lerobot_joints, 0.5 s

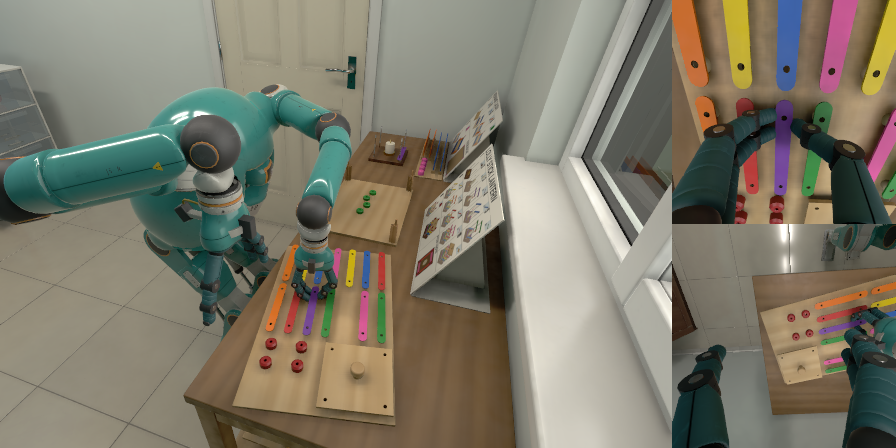R joints 116 122 -67 111 113 -104 -70, 365 -471 251, 0 0 -100, 0 100 0, 126, tips 0 -75 146, 12 74 147, -12 74 147. L joints 131 -3 -93 56 -75 76 96, 412 -245 23, 0 0 -100, 98 21 0, 13, tips 0 15 145, 12 -15 146, -12 -15 147. Torso joints 344. Base. Camera 643 -831 666, -24 78 -57, 95 31 3
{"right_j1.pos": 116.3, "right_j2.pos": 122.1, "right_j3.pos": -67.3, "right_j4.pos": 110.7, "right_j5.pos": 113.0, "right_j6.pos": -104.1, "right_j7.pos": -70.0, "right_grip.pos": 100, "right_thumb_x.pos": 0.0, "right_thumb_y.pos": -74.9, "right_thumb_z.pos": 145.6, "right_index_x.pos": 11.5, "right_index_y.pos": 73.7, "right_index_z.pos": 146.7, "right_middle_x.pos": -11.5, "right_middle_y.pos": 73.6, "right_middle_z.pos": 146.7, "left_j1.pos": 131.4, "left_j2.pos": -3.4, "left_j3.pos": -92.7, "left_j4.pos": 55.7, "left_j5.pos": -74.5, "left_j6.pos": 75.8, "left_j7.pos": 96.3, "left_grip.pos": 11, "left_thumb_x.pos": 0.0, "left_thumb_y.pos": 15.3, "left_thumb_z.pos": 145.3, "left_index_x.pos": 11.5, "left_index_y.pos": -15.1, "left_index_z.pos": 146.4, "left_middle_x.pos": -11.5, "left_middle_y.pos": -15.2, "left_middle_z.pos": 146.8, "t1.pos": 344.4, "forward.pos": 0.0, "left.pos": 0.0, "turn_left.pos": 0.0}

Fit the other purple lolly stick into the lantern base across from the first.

{"right_j1.pos": 116.4, "right_j2.pos": 122.0, "right_j3.pos": -67.2, "right_j4.pos": 110.7, "right_j5.pos": 113.0, "right_j6.pos": -104.2, "right_j7.pos": -69.9, "right_grip.pos": 100, "right_thumb_x.pos": 0.0, "right_thumb_y.pos": -74.9, "right_thumb_z.pos": 145.6, "right_index_x.pos": 11.5, "right_index_y.pos": 73.6, "right_index_z.pos": 146.8, "right_middle_x.pos": -11.5, "right_middle_y.pos": 73.6, "right_middle_z.pos": 146.8, "left_j1.pos": 134.7, "left_j2.pos": 3.1, "left_j3.pos": -90.5, "left_j4.pos": 64.1, "left_j5.pos": -73.1, "left_j6.pos": 77.7, "left_j7.pos": 98.6, "left_grip.pos": 0, "left_thumb_x.pos": 0.0, "left_thumb_y.pos": 6.9, "left_thumb_z.pos": 142.2, "left_index_x.pos": 11.5, "left_index_y.pos": -8.5, "left_index_z.pos": 144.2, "left_middle_x.pos": -11.5, "left_middle_y.pos": -8.7, "left_middle_z.pos": 144.6, "t1.pos": 344.4, "forward.pos": 0.0, "left.pos": 0.0, "turn_left.pos": 0.0}
